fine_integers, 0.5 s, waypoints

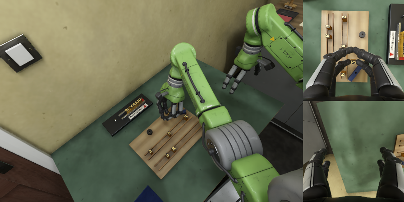R 421 -184 129, 0 0 -100, 0 100 0, 126, tips 18 -74 147, 18 74 147, -18 74 147, -18 -74 147. L 505 142 94, -6 41 -91, 99 13 -1, 0, tips 18 4 146, 18 -7 146, -18 -14 146, -18 14 146. Base. Camera 170 338 703, 56 -25 -79, -57 -81 -16
42109,-18415,12938,0,-31402,-5,12610,1842,-7384,14667,1842,7366,14673,-1842,7366,14673,-1842,-7365,14673,50483,14209,9369,-18425,-20945,-3848,0,1843,383,14551,1842,-671,14556,-1842,-1387,14618,-1842,1355,14609,0,0,0

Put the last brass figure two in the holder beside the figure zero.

42098,-18384,12961,1,-31401,9,12610,1842,-7381,14668,1842,7362,14675,-1842,7362,14675,-1842,-7362,14674,64825,25751,8870,-18638,-20869,-4075,0,1843,-792,13917,1842,1090,13644,-1842,617,13740,-1842,-654,13730,0,1,-3
